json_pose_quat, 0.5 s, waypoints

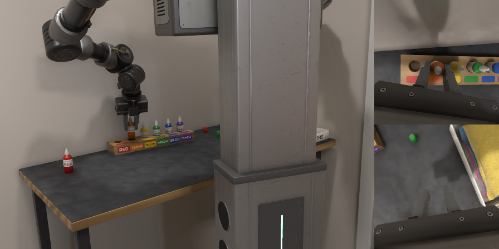R 454 -222 128, 21 1 -98, 7 -100 0, 30. L 593 185 86, 41 2 -91, 4 -100 0, 27. Base. Camera -845 392 425, 93 -27 -23, -29 -96 -4
{"right": {"position": [0.454, -0.222, 0.128], "rotation": [0.003, -0.994, -0.035, -0.104], "gripper": 0.030}, "left": {"position": [0.593, 0.185, 0.086], "rotation": [0.004, -0.978, -0.019, -0.208], "gripper": 0.027}, "base": [0.000, 0.000, 0.000]}

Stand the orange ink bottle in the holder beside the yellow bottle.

{"right": {"position": [0.454, -0.221, 0.128]}, "left": {"position": [0.592, 0.186, 0.077], "gripper": 0.023}, "base": [0.000, 0.000, 0.001]}
